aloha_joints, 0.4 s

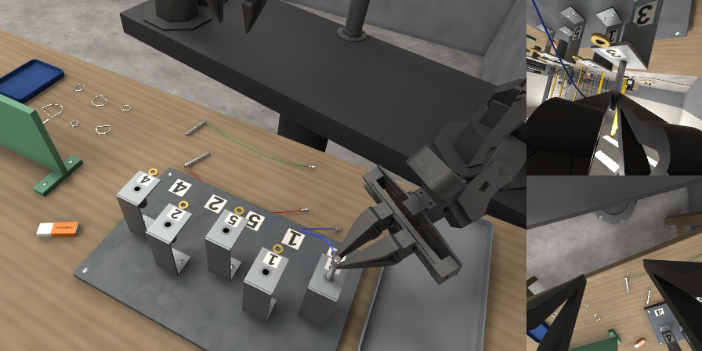R joints 62 18 70 -1 91 60, 276 -72 1033, 2 1 -100, -3 100 1, 66. L joints 3 11 111 105 25 -118, 591 355 1008, 80 -46 -38, 50 87 0, 7. Camera 833 384 1408, -55 -34 -76, -59 80 6
[0.058, 0.184, 1.943, 1.840, 0.440, -2.059, 0.10, 1.079, 0.315, 1.222, -0.015, 1.588, 1.050, 1.00]

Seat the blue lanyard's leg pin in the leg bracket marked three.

[0.055, 0.203, 1.989, 2.033, 0.480, -2.264, 0.00, 1.079, 0.315, 1.222, -0.015, 1.588, 1.050, 1.00]
